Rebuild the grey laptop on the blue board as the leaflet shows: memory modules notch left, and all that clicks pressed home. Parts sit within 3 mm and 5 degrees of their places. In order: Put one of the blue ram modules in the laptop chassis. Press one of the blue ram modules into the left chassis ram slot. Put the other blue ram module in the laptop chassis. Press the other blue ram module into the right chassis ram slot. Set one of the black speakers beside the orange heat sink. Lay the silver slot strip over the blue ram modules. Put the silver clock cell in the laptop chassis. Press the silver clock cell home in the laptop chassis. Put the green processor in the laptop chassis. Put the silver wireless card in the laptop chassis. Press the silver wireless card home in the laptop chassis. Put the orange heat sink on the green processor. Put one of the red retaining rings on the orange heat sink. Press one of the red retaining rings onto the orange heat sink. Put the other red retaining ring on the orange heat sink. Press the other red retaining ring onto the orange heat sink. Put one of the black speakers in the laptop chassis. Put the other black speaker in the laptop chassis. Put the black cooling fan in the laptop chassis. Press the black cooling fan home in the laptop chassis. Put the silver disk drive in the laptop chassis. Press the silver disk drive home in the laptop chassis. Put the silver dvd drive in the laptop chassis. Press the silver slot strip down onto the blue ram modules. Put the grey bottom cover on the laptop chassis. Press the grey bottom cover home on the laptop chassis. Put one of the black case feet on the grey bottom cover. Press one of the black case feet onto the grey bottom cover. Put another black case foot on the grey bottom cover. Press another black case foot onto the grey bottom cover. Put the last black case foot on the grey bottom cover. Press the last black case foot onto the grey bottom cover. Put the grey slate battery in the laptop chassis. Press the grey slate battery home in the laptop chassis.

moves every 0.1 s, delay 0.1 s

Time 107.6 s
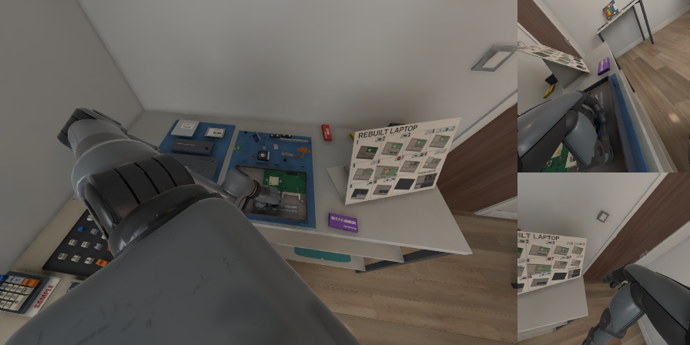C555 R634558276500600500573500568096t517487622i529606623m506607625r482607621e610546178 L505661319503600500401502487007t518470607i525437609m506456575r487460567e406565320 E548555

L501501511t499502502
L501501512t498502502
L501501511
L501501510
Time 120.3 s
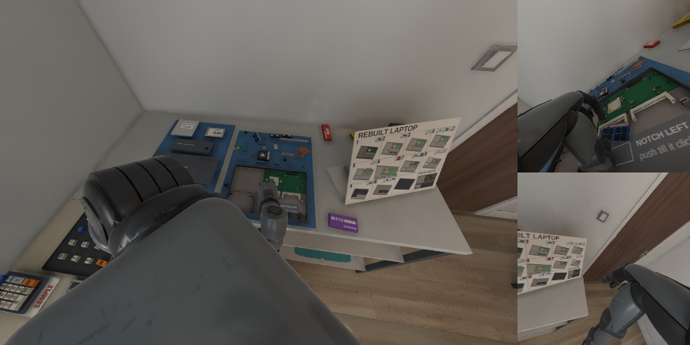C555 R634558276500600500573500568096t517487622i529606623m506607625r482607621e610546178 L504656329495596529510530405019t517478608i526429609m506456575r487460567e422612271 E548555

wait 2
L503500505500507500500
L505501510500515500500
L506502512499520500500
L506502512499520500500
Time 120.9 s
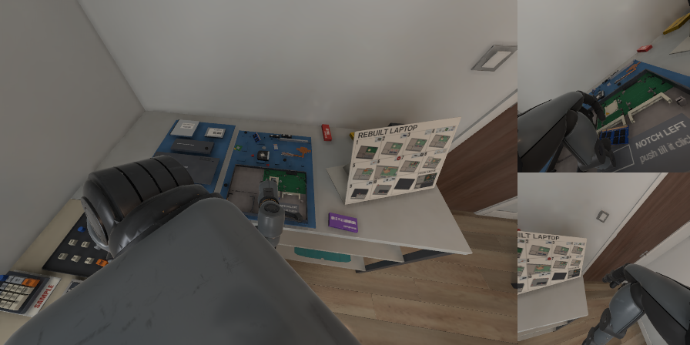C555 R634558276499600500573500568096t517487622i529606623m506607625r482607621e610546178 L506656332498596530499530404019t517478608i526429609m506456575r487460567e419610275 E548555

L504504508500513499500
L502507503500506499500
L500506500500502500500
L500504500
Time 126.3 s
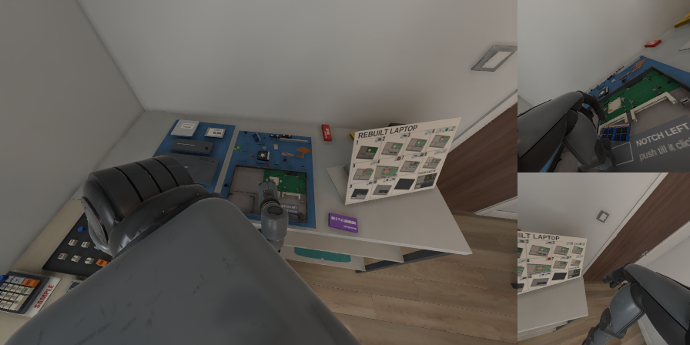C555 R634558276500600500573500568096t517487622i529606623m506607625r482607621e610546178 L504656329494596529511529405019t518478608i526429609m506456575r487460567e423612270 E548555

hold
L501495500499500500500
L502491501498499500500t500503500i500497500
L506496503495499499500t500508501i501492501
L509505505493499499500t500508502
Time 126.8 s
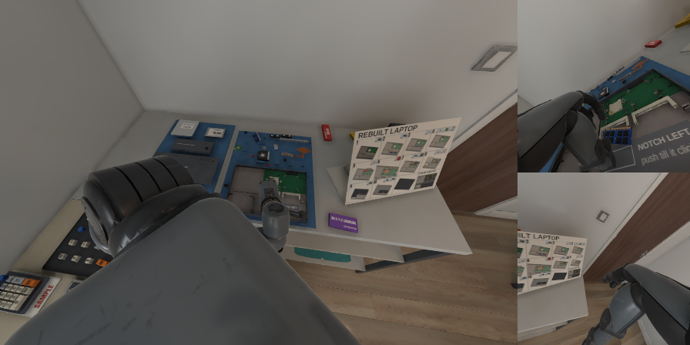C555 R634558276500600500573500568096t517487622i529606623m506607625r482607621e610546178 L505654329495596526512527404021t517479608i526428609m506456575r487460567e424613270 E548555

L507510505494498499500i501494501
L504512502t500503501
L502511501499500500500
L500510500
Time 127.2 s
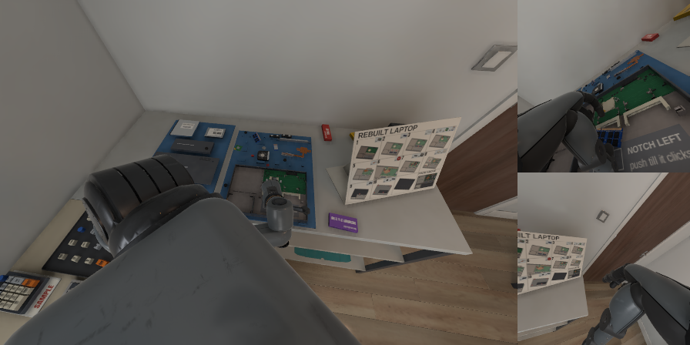C555 R634558276500600500573500568096t517487622i529606623m506607625r482607621e610546178 L508658330495598519514520403031t517486610i527421610m506456575r487460567e428615270 E548555

L500505500
hold
hold
L500501502501500500500
L500500504
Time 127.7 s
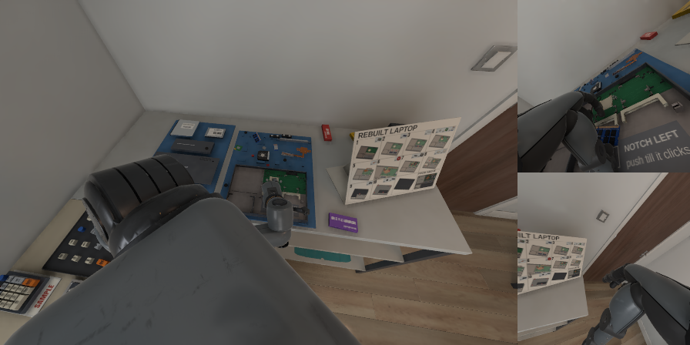C555 R634558276500600500573500568096t517487622i529606623m506607625r482607621e610546178 L508659331495598519514519403031t517486609i527421610m506456575r487460567e428615270 E548555

L500500505
L500501505
L500502504497500500500e501501505
L500503504493500499500e502501504
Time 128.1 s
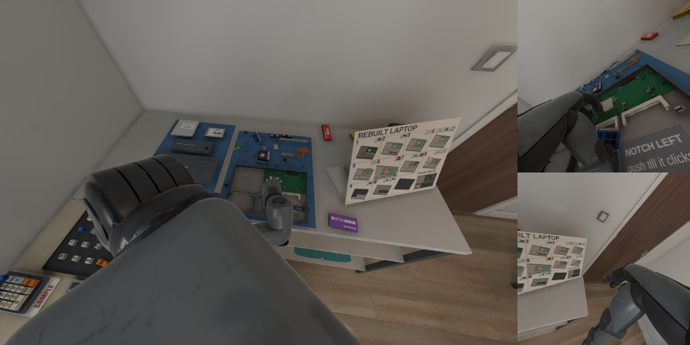C555 R634558276500600500573500568096t517487622i529606623m506607625r482607621e610546178 L508659332496598519514520403033t517488610i527421610m506456575r487460567e428616271 E548555

L500504504491499499500e503501501
L500504503491499499500
L500504502494500499500t501495499i500504499m500500499r500500499
L500504501t501490499i499509498m500500497r500500497
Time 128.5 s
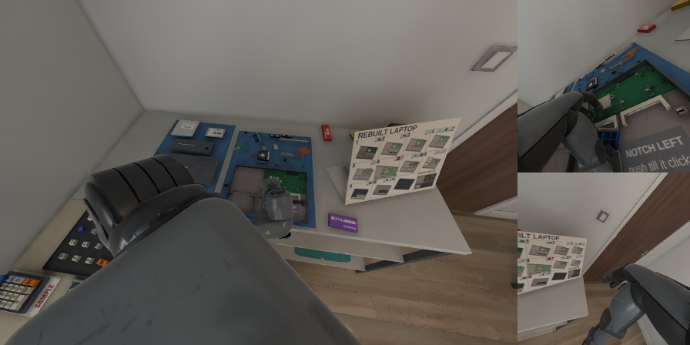C555 R634558276500600500573500568096t517487622i529606623m506607625r482607621e610546178 L508660332497600507514507401033t516488609i527421610m506456575r487460567e430616272 E548555

L500503501499500500500t502481496i499517494
L501502503499499500500t503478496i499518494m500500497r500500497
L501502504498499500500t503476495i498518493m500500497r500500497
L501502505498500500500t504472493i498520492m500500497r500500497
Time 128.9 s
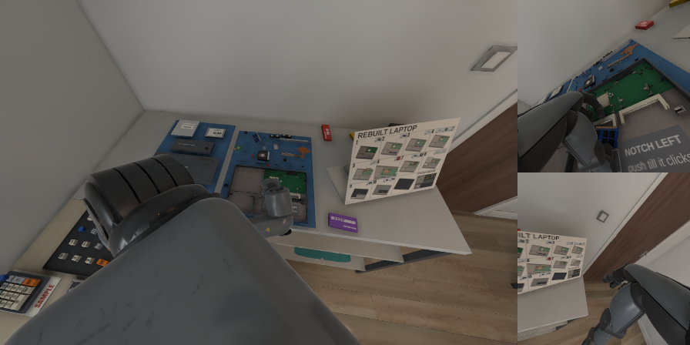C555 R634558276500600500573500568096t517487622i529606623m506607625r482607621e610546178 L508661332498600503514503401028t515486609i526426609m506456572r487460564e430616272 E548555

L501502505t505469491i498522490m500500497r500500497
L501502505t507467487i498524487m500500497r500500497
L502502506t507467486m500500497
Lm500500497r500499498
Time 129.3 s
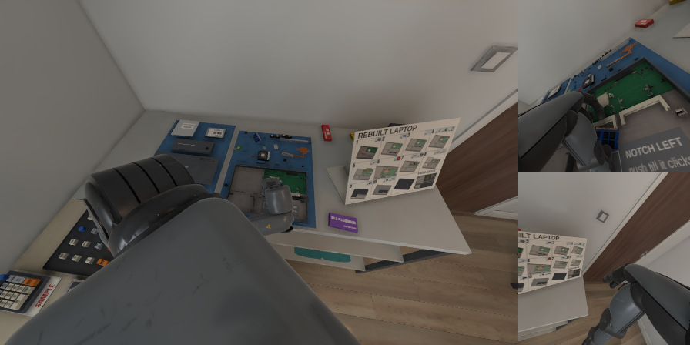C555 R634558276500600500573500568096t517487622i529606623m506607625r482607621e610546178 L509661333498600501514501401028t514486610i526428609m506456568r487460560e431617272 E548555

L502502506t507469487m500500497r500499498
Lt507473488i498525485
Lt501490499i499510498m500499498r500499499
Lt501493502i499508500r500499499
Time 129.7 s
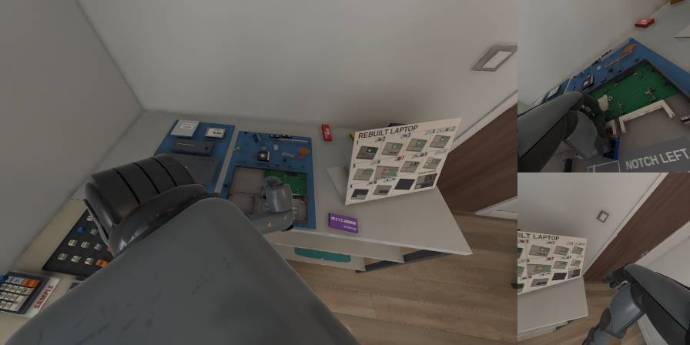C555 R634558276500600500573500568096t517487622i529606623m506607625r482607621e610546177 L509661333498600501514501401000t519459599i525445601m506456564r487459557e431617272 E548555

L499499499500500500500t501495501i500507499r500499499
L499501500499500500500t499515504i501490505m500501508r500501507
Lt499515505m500501508
Lt499514505i501489504r500501506
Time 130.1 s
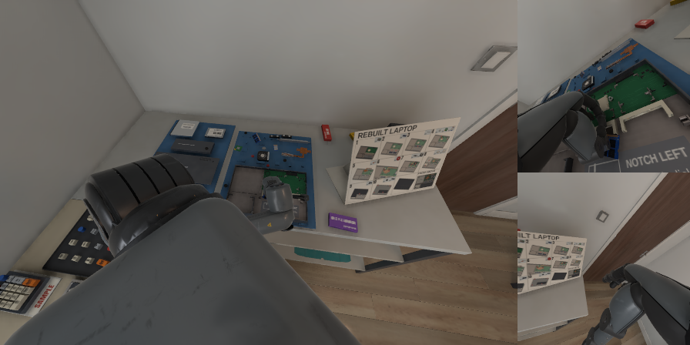C555 R634558276500600500573500568096t517487622i529606623m506607625r482607621e610546178 L509661334498600501514501401000t519458603i525446605m506456565r487458558e431617273 E548555

Lt499506502i501490504m500500506r500501505
Li501492503m500500504
L500500501500500500500i501492504
hold
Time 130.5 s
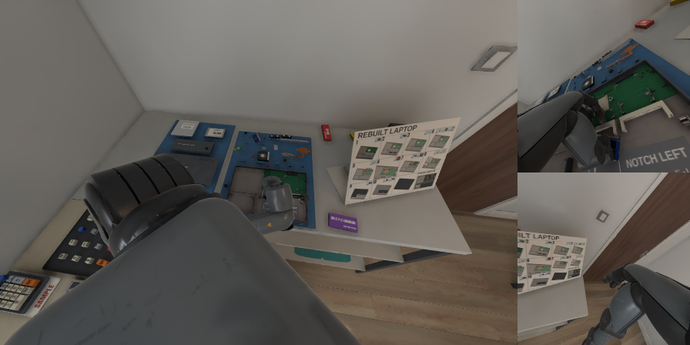C555 R634558276500600500573500568096t517487622i529606623m506607625r482607621e610546178 L509661334498600501514501401009t517472608i525437607m506457574r487460566e431617273 E548555

Li500500501
Li500503499
Li500504499
L500500499t500505500i500498499
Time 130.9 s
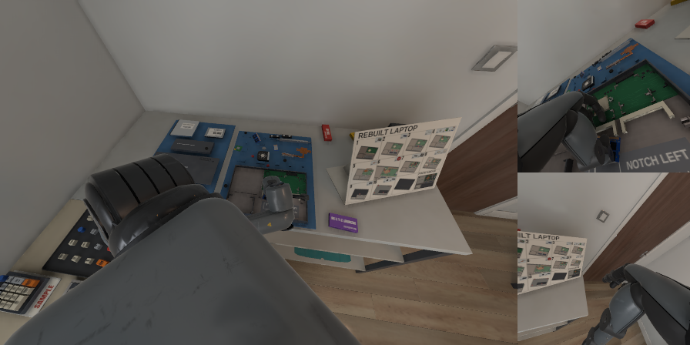C555 R634558276500600500573500568096t517487622i529606623m506607625r482607621e610546178 L509661334498600501514501401012t517472607i526432610m506456575r487460567e431617272 E548555

L499501498502500500500t500508500i501493499
L499502498503500501500
L499501499502500501500
L499501499501500500500t500504501i500499500
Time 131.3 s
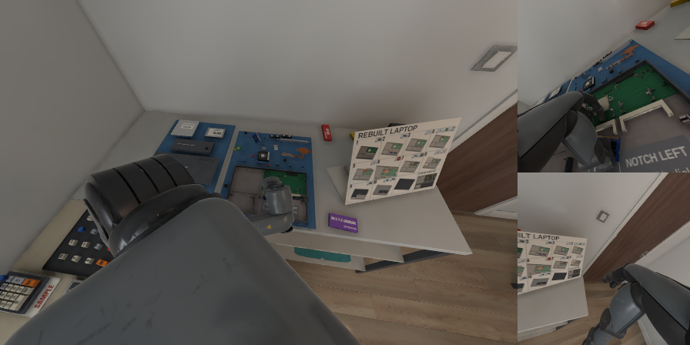C555 R634558276500600500573500568096t517487622i529606623m506607625r482607621e610546178 L509661333498600503514504401019t517478607i526428609m506456575r487460567e431617272 E548555

hold
Lt500503501
Lt500503501
L500499500
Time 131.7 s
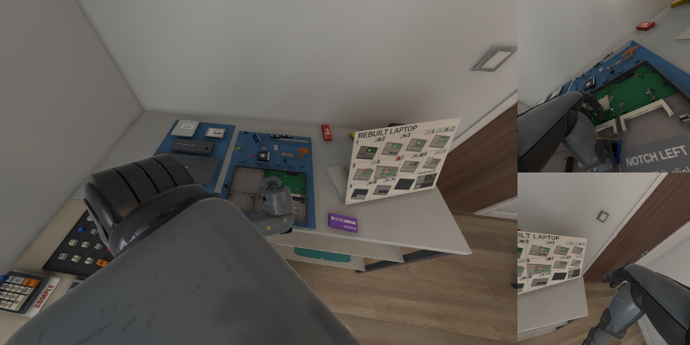C555 R634558276500600500573500568096t517487622i529606623m506607625r482607621e610546178 L509661333498600504514505401022t517480607i526427609m506456575r487460567e430617272 E548555

L500493500
L499489499502502500500t500499500
L497490498507508500500t500494499i499505499m500500499r500500499
L494495497512513500500t500499500i500501501m500500501r500499500
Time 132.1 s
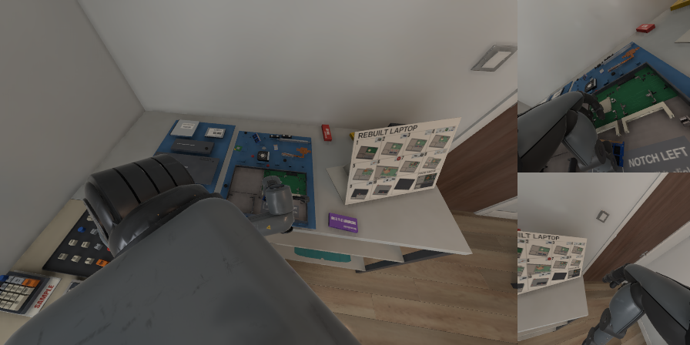C555 R634558276500600500573500568096t517487622i529606623m506607625r482607621e610546178 L509658333498600505513505401024t517482608i526427609m506456575r487460567e430616272 E548555

L492499496515517499500t500496499i500503499m500499500
L493502495515517499500t501487497i499511496m500500498r500499498
L496506496509511500500t500499500i500501500m500499500r500500501e480485507
L499508498504505500500i500498502m500500501r500501501e492494506
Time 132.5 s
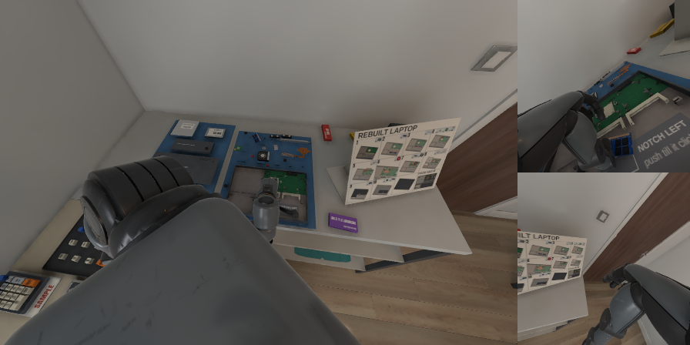C555 R634558276500600500573500568096t517487622i529606623m506607625r482607621e610546178 L506657332502597526490526404016t517476607i526432608m506456574r487459566e417608274 E548555

L500506500
L500504500500499500500i500497501
L499503499499498500500
L499503497500497500500t500502501
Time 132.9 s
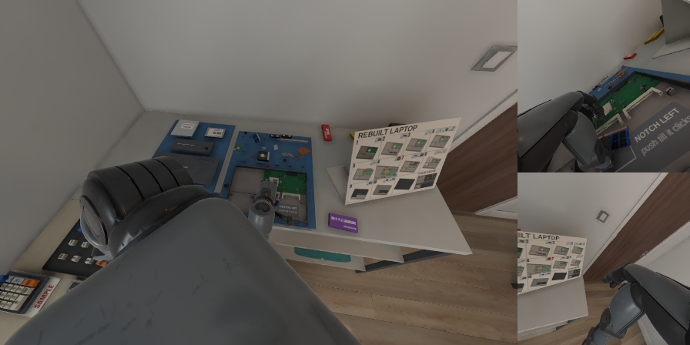C555 R634558276500600500573500568096t517487622i529606623m506607625r482607621e610546178 L506659332503596529486529405017t517476607i526430609m506456575r487460567e414607275 E547555

L499502495500494500500t500503502
L499502494500492500500t500504502
L499502494500492500500
L499502494500492500500t500505502
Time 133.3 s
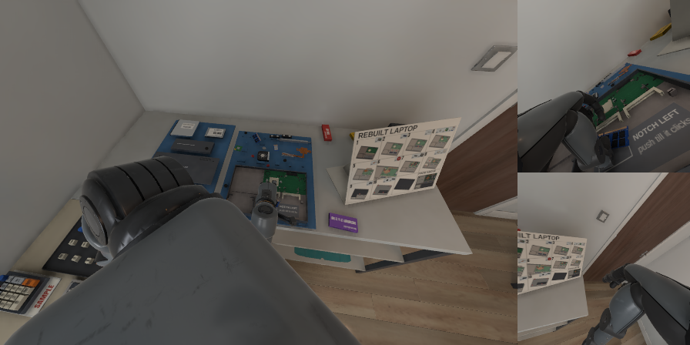C555 R634558276500600500573500568096t517487622i529606623m506607625r482607621e610546178 L505659330501596529494529405016t517476607i526430609m506456575r487460567e417609272 E548555

L499502495500493500500
L499502497500495500500
L499500498t500505502
L499497499
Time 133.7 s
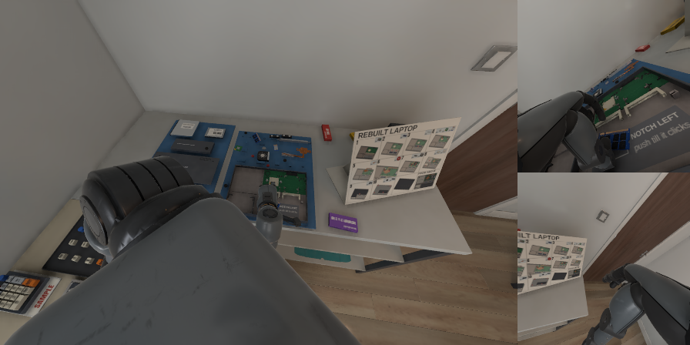C555 R634558276500600500573500568096t517487622i529606623m506607625r482607621e610546178 L505659328499596529503529404018t517477607i526430609m506456575r487460567e420611269 E548555

L500493500t500504501
L500491500t500501500
Lt500497499
hold
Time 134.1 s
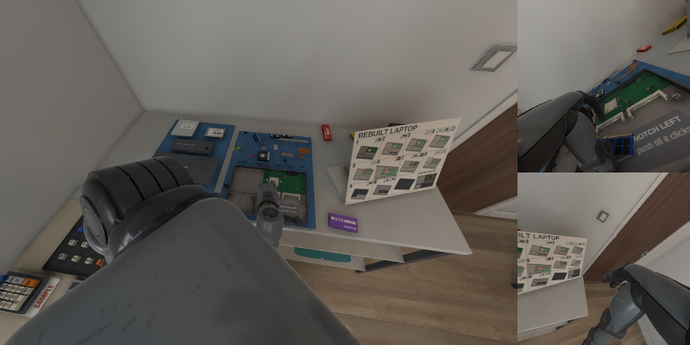C555 R634558276500600500573500568096t517487622i529606623m506607625r482607621e610546178 L505656328498596529503529404022t517481609i526430609m506456575r487460567e420611268 E548555

Lt500497499
hold
hold
L500498499499507501500t500496500i500505500
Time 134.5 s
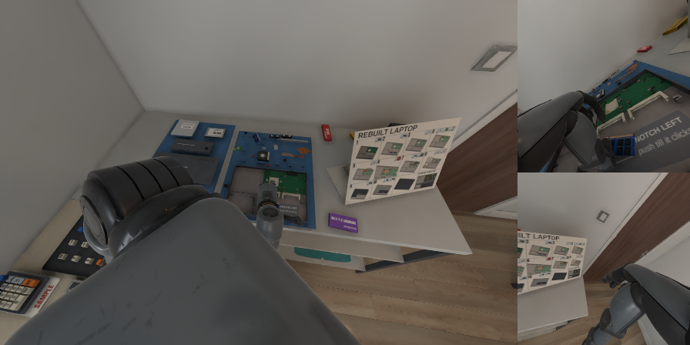C555 R634558276500600500573500568096t517487622i529606623m506607625r482607621e610546178 L505656328498596529503529404019t517478608i526430609m506456575r487460567e420611268 E548555

L499496497497515501500e480486513
L499497494496521501500t500496500i500505500e471478519
L499499493495525501500t500497500i500504500
L499500493495527501500
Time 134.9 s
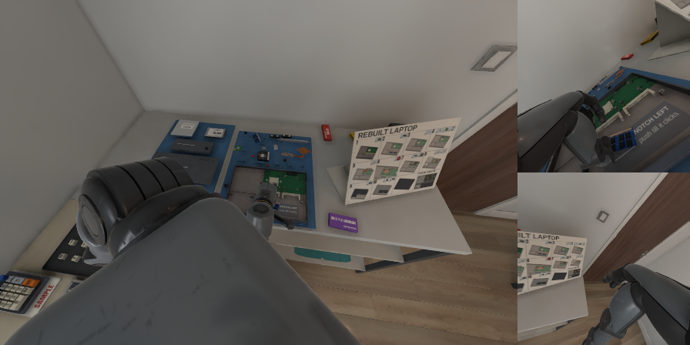C555 R634558276500600500573500568096t517487622i529606623m506607625r482607621e610546178 L505655326503597525479525405013t517474608i526435609m506456575r487460567e412605273 E548555

L499500494495527501500t500498500
L499500494495527502500
L500500494495527502500t500497498i500505498m500500499r500500499e483463537
L500500493496527503500t500500499i500500499e489463541
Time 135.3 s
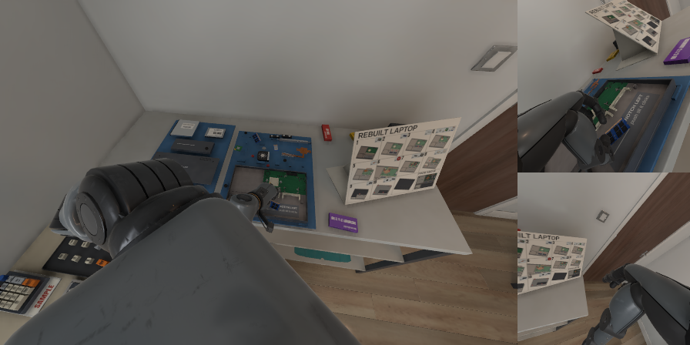C555 R634558276500600500573500568096t517487622i529606623m506607625r482607621e610546178 L505655323509599514442517420009t518472608i525437609m506456575r487460567e401591284 E548555

L500500494496527504500t500498499i500503499
L500500494496527504500t499500501i500497501
L500499493497527504500
L501499493497527504500m500500501
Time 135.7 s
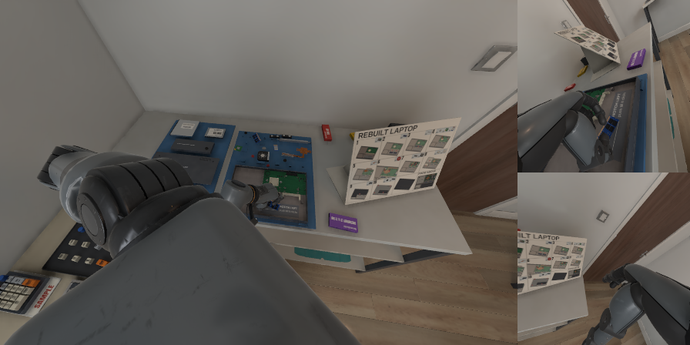C555 R634558276500600500573500568096t517487622i529606623m506607625r482607621e610546178 L505655320507600505414508450007t517470607i525439608m506456574r487460566e398575303 E548555

L501501493497526504500
L500504495498521504500
L500507497498514503500
L500505499499507501500
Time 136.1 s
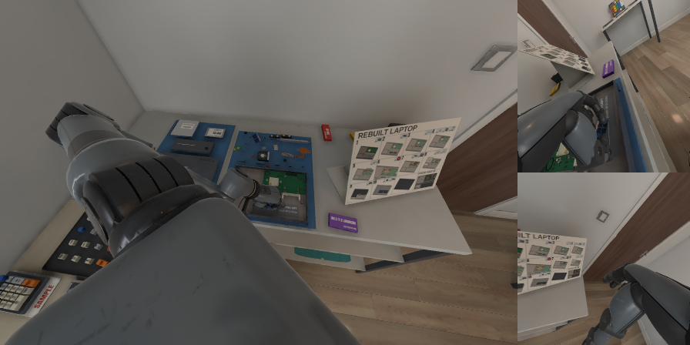C555 R634558276500600500573500568096t517487622i529606623m506607625r482607621e610546177 L505656317502600500401502483008t517470608i525437609m506456575r487460566e404561319 E548555

hold
hold
hold
hold
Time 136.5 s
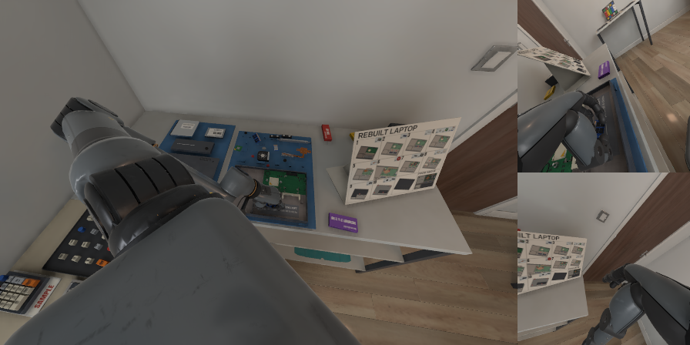C555 R634558276500600500573500568096t517487622i529606623m506607625r482607621e610546178 L505657317502600499401501487008t517470608i525437609m506456575r487460566e406560321 E548555

L500506501500500499500
L500512501
L500512500
L500509500
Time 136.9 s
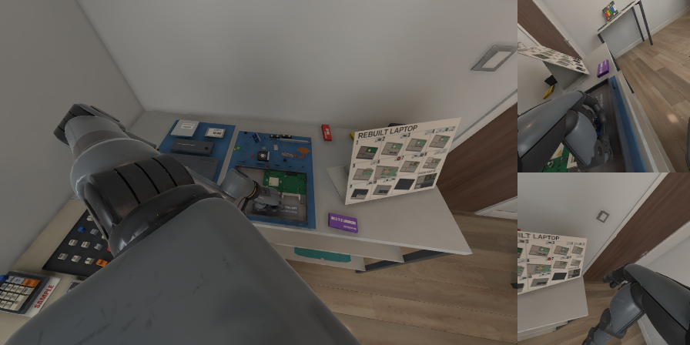C555 R634558276500600500573500568096t517487622i529606623m506607625r482607621e610546178 L505660317502600499401502487008t517470608i525437609m506456575r487460566e406563320 E548555

L500505500
Lt501500501
hold
hold
L500503504
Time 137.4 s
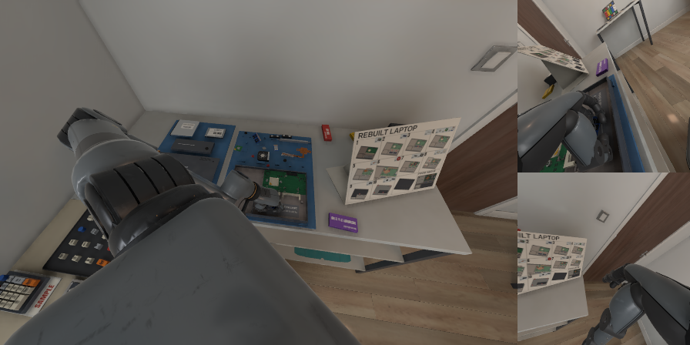C555 R634558276500600500573500568096t517487622i529606623m506607625r482607621e610546178 L505662317502600499401502487007t517470607i525437609m506456575r487460566e406565320 E548555

L501502507
L501502509501500500500t500501502
L501502510
L501502511t499502502
